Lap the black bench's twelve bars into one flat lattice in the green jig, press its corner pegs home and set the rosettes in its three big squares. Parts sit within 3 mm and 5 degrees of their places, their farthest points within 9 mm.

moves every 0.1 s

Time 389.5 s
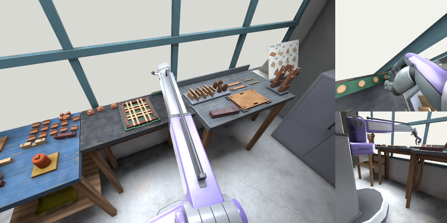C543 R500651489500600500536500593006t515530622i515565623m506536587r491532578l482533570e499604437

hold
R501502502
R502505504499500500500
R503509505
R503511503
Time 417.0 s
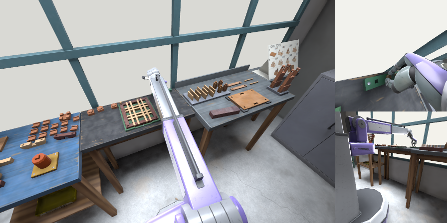C543 R484657484500600500536500593000t515537621i516562622m506534583r492530575l483532567e484609432

Rm501498496r500499496l501499496
Rm501499496r500499496l501499496
Rm500499496r500499496l501499496
Rm500499496r500499496l501500496
R500498499m500499496r500499496
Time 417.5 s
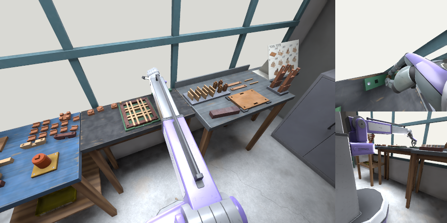C543 R484657484500600500536500593000t515537622i516562622m507533578r492529571l484530561e484609432

R500495499m500499496r500499496l500500498
R501490499m500499496r500500496l500500498
R501487500
R501485500m500500497r500500497l500501499
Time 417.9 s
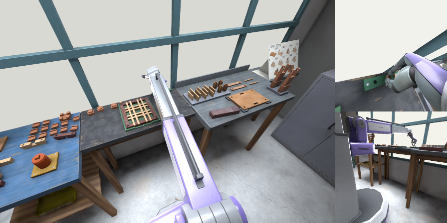C543 R484654484500600500536500593000t515537622i516562622m507532573r492528566l483530557e484606432

R501484499
R501485488499499501500
R500486466496499502500m500501498r500501498
R500489447493500503500
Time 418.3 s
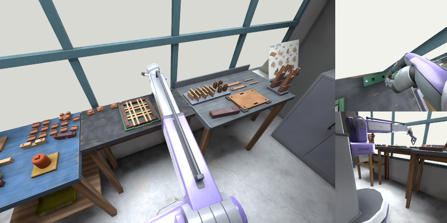C543 R484649478499600498535503593000t515537622i516562622m507532571r492528565l483531556e485600427

R500494436491500503500
R500498432490500503500
R500499432490500504500
R500500432489500504500
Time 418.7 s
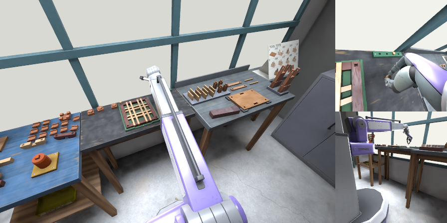C543 R484647452494599486535515592000t515537622i516562622m507533570r492529564l483531556e488597408

R500500431489500504500
R500500433490500504500
R500501436490499503500
R500503445491499503500
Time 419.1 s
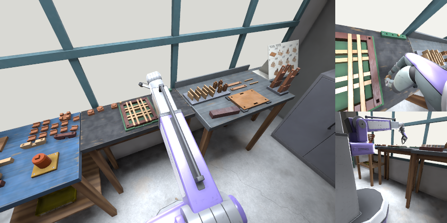C543 R483647424489596473534529590000t515537622i516562622m507533570r492529564l483531556e491596388

R500506460493500502500
R500506475495500501500
R500504489
hold
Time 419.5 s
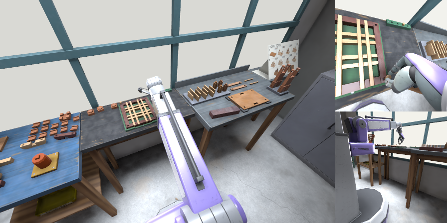C543 R483650412487593467533535588000t515537622i516562622m507533570r492529564l483531556e492598380

hold
hold
hold
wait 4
R500502500500501501500
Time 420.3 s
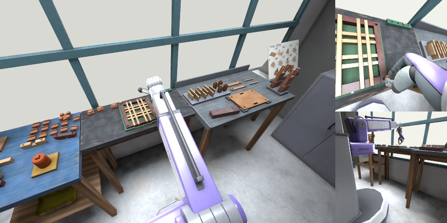C543 R483650412487593466533536587000t515537622i516562622m507533570r492529564l483531556e492598380

R500504500499501501500
R500506500
R500505499
R500504500
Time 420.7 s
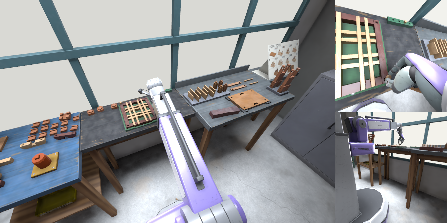C543 R483652412486593466533537587000t515537622i516562622m507533570r492529564l483531556e492599381

R501502500t501508497
R501501499502500499500
R500500497506500498500
R499499496510500497500
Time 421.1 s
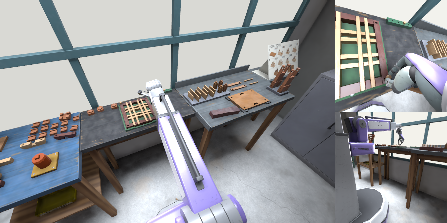C543 R483653412488594469534534588000t515537621i516562622m507533570r492529564l483531556e491601379

R499498494513500496500
R498498493514500494500
R498499493515500494500
R498500494515500494500
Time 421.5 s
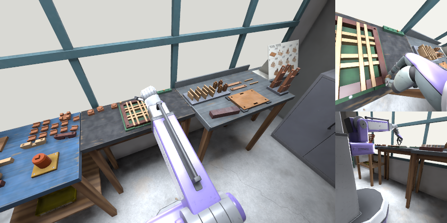C543 R482653411496599490536511593000t516537621i516562622m507533570r492529564l483531556e488603367

R498500494514500495500
R499500496509500497500
hold
hold
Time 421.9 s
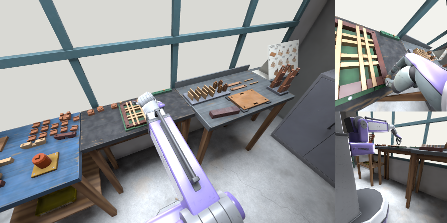C543 R482653410500600501536500593000t515537621i516562622m507533570r492529564l483531556e486606360

Rt501505499i501494499
Rt500502500i500498500
Rt500499500i500501500r500499500
Rr500499500
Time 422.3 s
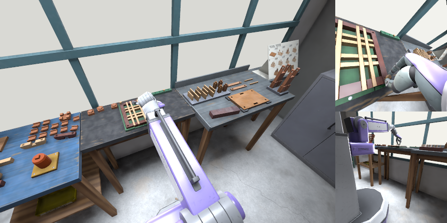C543 R481653410500600500536500593000t515536622i516563622m507533570r492528565l483531556e486606360

Rt500499499i500501500r500500499
Ri500501500r500501500
Rt500497500i500503500
Rt500496500i500504500
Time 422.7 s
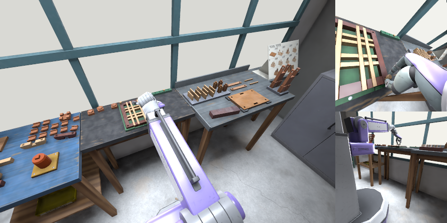C543 R482653410500600500536500593000t515534621i516565623m507533570r493529565l483531557e486606360

Rt500496500i500504500m500500503r500500502l500500502
Rt500494500i500504500m500502506r499501505l499501505
Rt500495500m500501507r499501506l499500506
Ri499501500m499502511l500500509
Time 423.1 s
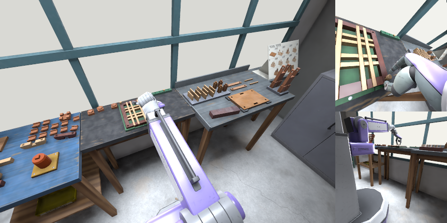C543 R482653410500600500536500593008t515528621i516569623m507534575r492530569l482532561e486606360

Rm499501507r500501503l500500505
Rt500498501m500502505r500501503l500501504
Rm500501503r500501503
Rm500501503r499501503l500501502
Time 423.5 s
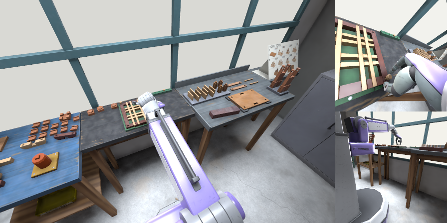C543 R482653410500600500536500593012t515526622i515570623m507535583r492531575l482532566e486606360

R501493500m500501503r500501503l500501502
R501483500m500501503r500500502l500501502
R502480511t500504500r500500502l500500503
R505488531i500499501
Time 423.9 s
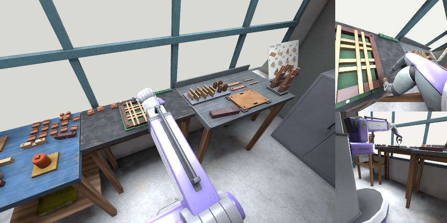C543 R484649409500600500536500593011t515527622i515569623m507536586r491531578l482533569e489605357

R507495550
R509499559i500497500
R509499562t500504499
R510499562t500500499
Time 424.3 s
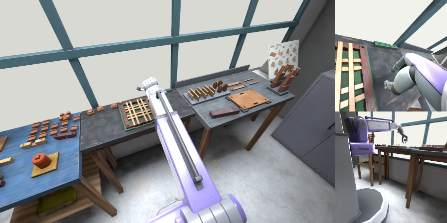C543 R485647437499600500536501593006t515531622i515567623m507536586r491532578l481532570e487600383

R510499562t500499500i500499500
R510500563
R509500562
R509500562
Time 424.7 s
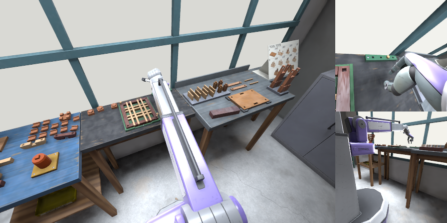C543 R488647459499600499536501593007t515529622i515566623m507536586r491532578l481532570e489600408

R509501560
R509503555501500499500
R507507544
R505512529
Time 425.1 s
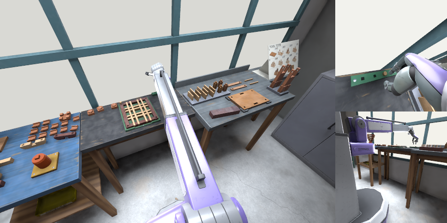C543 R492649483500600499536500593007t515529622i515566623m506536586r491532578l481532570e491601430

R503511515
hold
hold
hold
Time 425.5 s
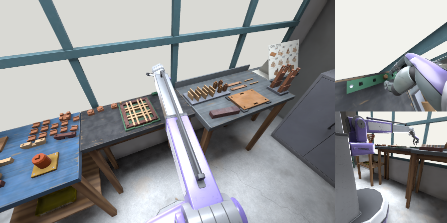C543 R492651485500600500536500593007t515529622i515566623m506536586r491532578l481532570e491604433

hold
hold
R500499499
hold
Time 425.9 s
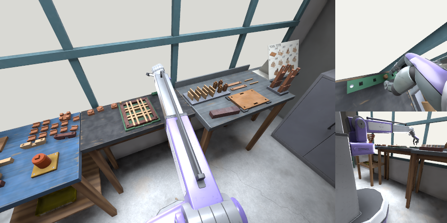C543 R492651485500600500536500593007t515529622i515566623m507536586r491532578l481532570e491604433

hold
hold
hold
hold
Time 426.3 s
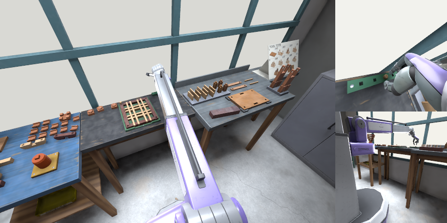C543 R492651485500600500536500593007t515529622i515566623m506536586r491532578l481532570e491604433

hold
hold
R502501502
R502504505
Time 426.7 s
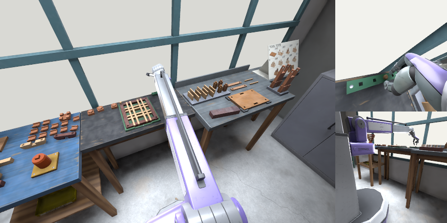C543 R492652486500600500536500593007t515529622i515566623m507536586r491532578l481532570e491604434

R503508505500500501500
R502511504
R502511501
R500509500
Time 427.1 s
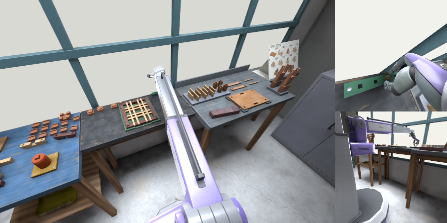C543 R493657487500600500536500593007t515529622i515566623m507536586r491532578l481532570e492608435

hold
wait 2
Ri500496500
Ri501495499
Ri501495499
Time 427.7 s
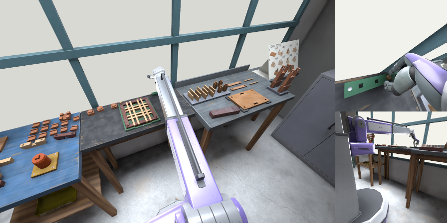C543 R492657487500600500536500593006t515529622i515564623m506536586r491532578l481532570e492609435

hold
Ri499502501
Rt500503499i499506501
Rt501508498i500501500m500499498r500499497l501500499
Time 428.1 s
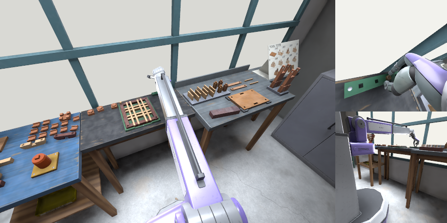C543 R492657487500600500536500593006t515529622i515564622m506536586r491532578l481532570e492609435

Rt501511497i501494499m500498496r500499496l502499496
Rm500498496r500499496
Rt499496501i499505500m500501502r500500501l500501502
Rt500500501i500501500m500501502r500500502l500501503
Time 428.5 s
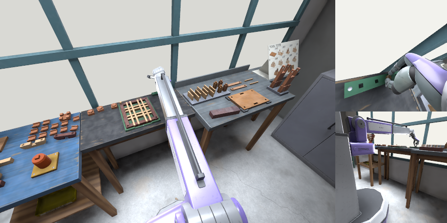C543 R492657487500600500536500593000t516535620i516563622m507535583r492531575l483531567e492609435

Rt501505499i501495499m500500498r500499497l500500499
Rt501507498m500498496l501499496
Rm500498496l502499496
Rm500498496r500499496l502500496
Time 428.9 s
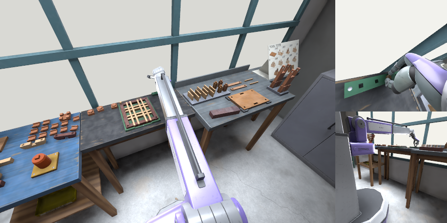C543 R492657487500600500536500593000t516536621i516563622m507534582r492530573l483531565e492609435

Ri500495499m500499496r500499496l501500496
Rm500499496r500499496
Rm500499496r500499496l500500496
R501496499i501494499m500499496r500499496
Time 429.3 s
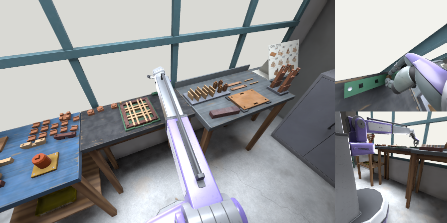C543 R492657487500600500536500593000t516536621i516563622m507533577r492529569l483531560e492609435

R501492499m500499496r500499496l501500497
R501488499t500506499m500499496r500500496
R500485500t500508498i501492498m500500497
R500484500
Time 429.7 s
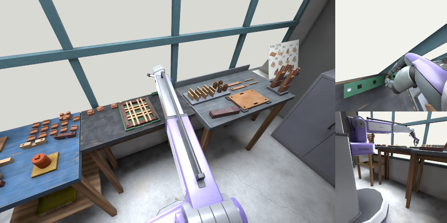C543 R493653487500600500536500593000t515536621i516562622m507532572r492528566l484531557e492605435

R498485497i501494499m500501498r500501498
R486486486504500498500t501505499i501497500m500501501r500501499l500500502
R471487474508500496500m500501503r499501501l500500504
R461491465511500495500t501504499i500496499m500501505r499501502l500500505
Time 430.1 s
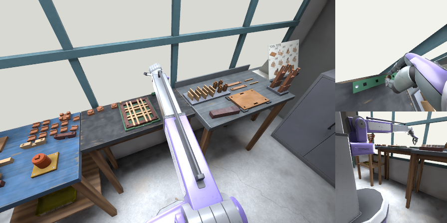C543 R489649484501600503536496593000t515536621i516562622m507533572r492529565l483531557e486602428

R458496462512500496500m500500505r499501502l500500505
R457499461512500496500
R457500461512500495500m500500502r500500501
R460502465511500495500
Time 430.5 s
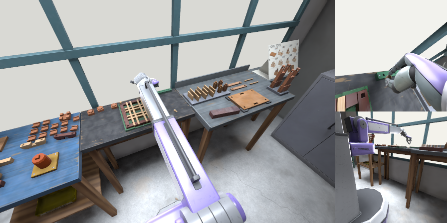C543 R469647468509597522535476591000t515536622i516562622m507533577r492530570l483531562e469607407

R466503470510500496500
R476505478507500498500
R485507485504500499500
R493505493
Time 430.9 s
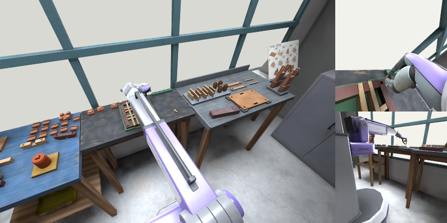C543 R459649459513594533534465587000t515536622i516563622m507533578r492529570l483531562e459613395

R498501497
R502499499500500500500
R502499500
R501499500
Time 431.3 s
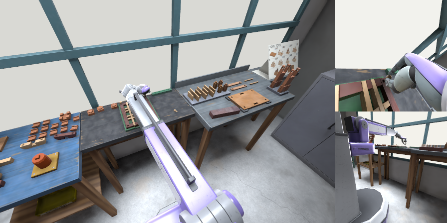C543 R458650458513593533534464587000t515536622i516563622m507533578r492529570l483531562e458614394

R501500499501500500500
R502503498502500500500
R502505499502500500500
R502506500
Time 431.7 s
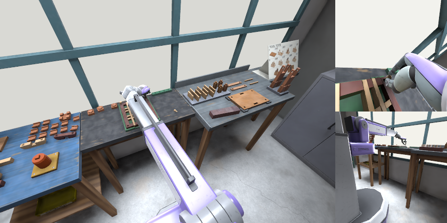C543 R458651458513593535533463587000t515536622i516563622m507533578r492529570l483531562e459616393

R501505499
hold
R501501499499500500500
R502500501496500501500
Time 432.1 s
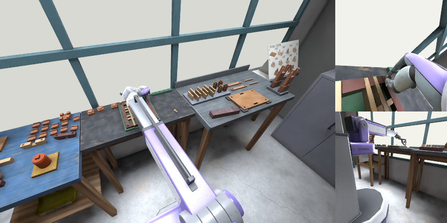C543 R458653458513593534533463587000t515536622i516563622m507533578r492529570l483531562e459617393

R502499503492500503500
R503498504489500505500
R503498505487500505500
R503497505485500506500
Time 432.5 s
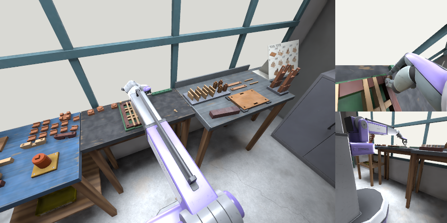C543 R459653459508598519535480591000t516538621i516561622m507533578r492529570l483531562e460612400

R503497505485500506500
R503497505485500506500m500500501l501500502
R503497504489500505500t499497501i499508501m499503509r500502508l500502509
R502498502494500502500t499500501i499505501
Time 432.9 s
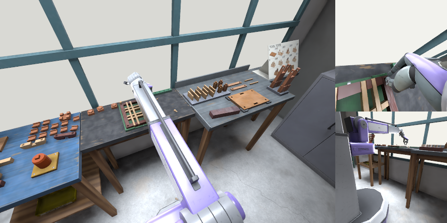C543 R459653461500600501536499593000t516539621i516562622m506534582r492530575l483531567e463605410

Rt499501501
Rt500503501i500501501m500501503
Rt500504500i500499500l500500501
Rt500504500i501497500
